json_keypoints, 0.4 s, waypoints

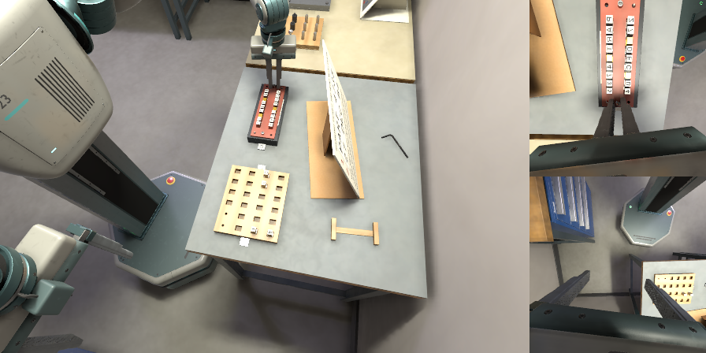R 393 -260 1074, 0 0 -100, 0 100 0, 128. L 417 466 853, 0 0 -100, -94 -34 0, 14. Base. Camera 677 -181 1540, -21 40 -89, 93 37 -5
{"right": {"points": [393.4, -260.1, 1193.9, 393.1, -334.2, 1074.0, 393.1, -186.2, 1073.8]}, "left": {"points": [417.4, 465.9, 972.7, 400.8, 460.1, 852.7, 432.9, 471.7, 852.6]}, "base": [0.0, 0.0, 0.000]}

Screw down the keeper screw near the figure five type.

{"right": {"points": [393.4, -260.2, 1193.9, 393.1, -334.2, 1073.9, 393.2, -186.2, 1073.9]}, "left": {"points": [417.2, 466.3, 972.7, 408.5, 460.0, 852.8, 424.8, 471.9, 852.7]}, "base": [0.0, -0.1, 0.000]}
